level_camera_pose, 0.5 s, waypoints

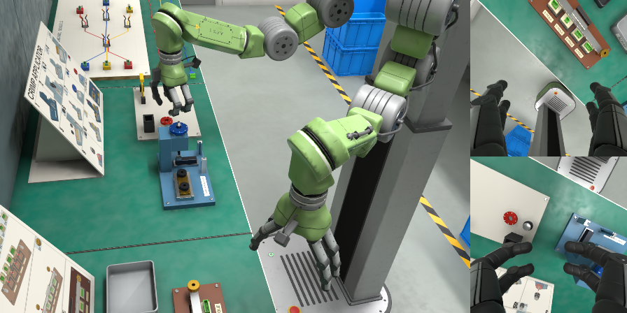R -126 747 1129, 0 100 -1, 60 -1 -80, 44, tips 19 -30 130, 18 30 130, -18 30 130, -18 -30 130. L 155 684 568, 0 100 0, -82 0 57, 126, tips 18 74 147, 18 -74 147, -18 -74 147, -18 74 147. Base. Camera 1681, 4 62 78, 100 -7 0
R469687532500600499560499420044t500500500i500500500m500500500r500500500 L539671392500600500418500557126t500500500i500500500m500500500r500500500 B500500500

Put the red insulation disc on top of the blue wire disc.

R462710561500600500595500469044
